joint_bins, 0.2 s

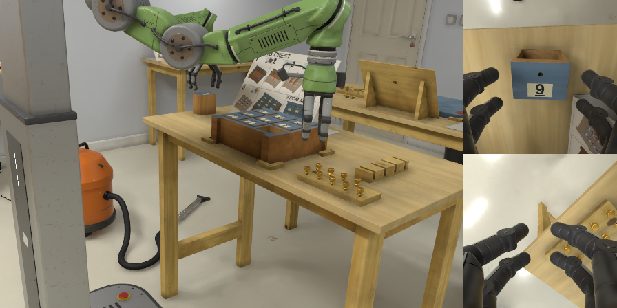R joints 52 -18 70 60 120 148 23, 325 -512 174, 0 1 -100, 71 70 0, 23, tips 18 -19 147, 18 19 147, -18 19 147, -18 -19 147. L joints 15 36 16 45 139 120 -59, 625 338 117, 0 0 -100, 100 -6 0, 87, tips 18 51 146, 18 -51 147, -18 -51 147, -18 51 147. Torso joints 812. Base. Camera -399 -1126 435, 59 74 -32, 79 -62 4

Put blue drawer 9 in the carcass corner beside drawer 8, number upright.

128 128 128 128 128 128 128 45 128 128 128 128 128 128 128 128 128 128 128 128 128 127 126 129 131 124 131 176 128 128 128 128 128 128 128 128 128 128 128 128 128 128 128 128
